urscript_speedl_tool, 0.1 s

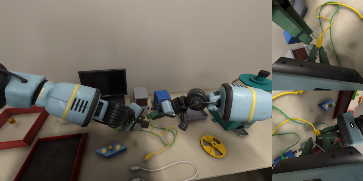R 75 424 333, -72 68 14, -68 -64 -36, 33. L 26 451 343, 47 75 46, -53 66 -53, 13. Base. Camera 558, 0 62 78, 100 0 0

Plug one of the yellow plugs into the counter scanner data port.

speedl(in_tool([0.000, 0.000, 0.000, 0.00, 0.00, 0.00]), a=5) # right
rq_move(178) # right
speedl(in_tool([-0.023, -0.035, 0.007, 0.28, 0.51, 0.50]), a=5) # left
rq_move(255) # left
set_base([0.000, 0.000, 0.00])
